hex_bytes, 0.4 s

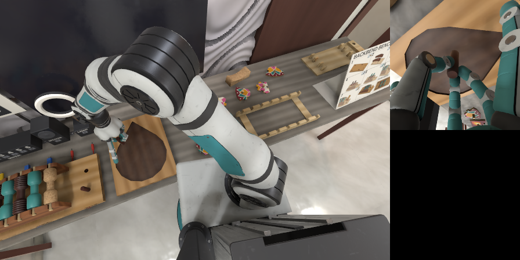R -335 712 303, 0 100 -2, 92 1 40, 11, tips 0 -15 146, 92 -30 144, 6 9 146, -9 11 146, -100 -32 140. Base. Camera 843, 0 90 44, 100 0 0

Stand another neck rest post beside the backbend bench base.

71C3798118227D1853FFF800800800800800800800800800800800800800800800800800800
